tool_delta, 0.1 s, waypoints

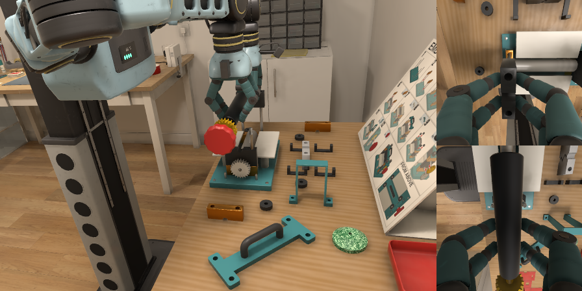R 7 266 655, 0 100 0, 97 0 -25, 24, tips 19 -21 130, 19 19 130, -19 19 130, -19 -20 130. L 56 296 848, 0 100 2, -26 2 -96, 12, tips 18 13 130, 19 -15 130, -19 -15 130, -19 13 131. Base. Camera 1257, -5 46 89, 99 10 0

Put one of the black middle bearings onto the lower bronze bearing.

R500500497500500501485t500524490i500459472m500459471r500541473 L500500505500500500489t500484493i501527486m501527485r501474485 B500500500
